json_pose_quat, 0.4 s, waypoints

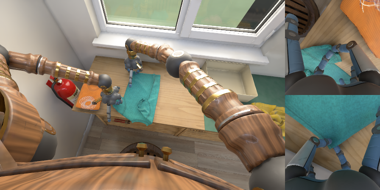R 747 186 859, -1 0 -100, 1 100 0, 16, tips 0 -17 178, 146 0 157, 0 18 179, -142 0 161. L 449 276 855, 0 0 -100, 0 100 0, 0, tips 0 12 171, 130 0 170, 0 -8 168, -130 0 169. Base. Camera 101 14 1710, 46 7 -88, 15 -99 0
{"right": {"position": [0.747, 0.186, 0.859], "rotation": [0.003, -0.003, -1.000, 0.000], "gripper": 0.016, "thumb": [0.000, -0.017, 0.178], "index": [0.146, 0.000, 0.157], "middle": [0.000, 0.018, 0.179], "ring": [-0.142, 0.000, 0.161]}, "left": {"position": [0.449, 0.276, 0.855], "rotation": [0.000, -0.001, -1.000, 0.000], "gripper": 0.000, "thumb": [0.000, 0.012, 0.171], "index": [0.130, 0.000, 0.170], "middle": [0.000, -0.008, 0.168], "ring": [-0.130, 0.000, 0.169]}, "base": [0.000, 0.000, 0.000]}

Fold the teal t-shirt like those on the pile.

{"right": {"position": [0.747, 0.182, 0.856], "rotation": [0.003, -0.003, -1.000, -0.003], "gripper": 0.000, "thumb": [0.000, -0.009, 0.179], "middle": [0.000, 0.009, 0.179], "ring": [-0.146, 0.000, 0.157]}, "left": {"position": [0.449, 0.272, 0.856], "thumb": [0.000, -0.003, 0.165], "index": [0.120, 0.000, 0.175], "middle": [0.000, 0.012, 0.158], "ring": [-0.116, 0.000, 0.176]}}
